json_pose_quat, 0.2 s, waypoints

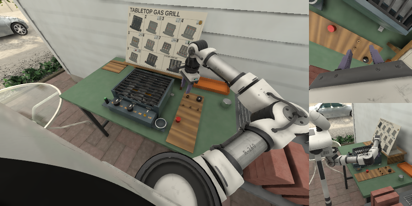R 741 51 1009, 0 0 -100, 77 64 0, 52. Base. Head 24 50. Camera 240 31 1425, 59 26 -77, 41 -91 0
{"arm": {"position": [0.741, 0.051, 1.009], "rotation": [0.002, -0.425, -0.905, 0.001], "gripper": 0.052}, "base": [0.000, 0.000, 0.000], "head": [0.417, 0.873]}

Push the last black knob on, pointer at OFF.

{"arm": {"position": [0.779, 0.004, 0.997], "rotation": [0.000, -0.425, -0.905, 0.002]}}
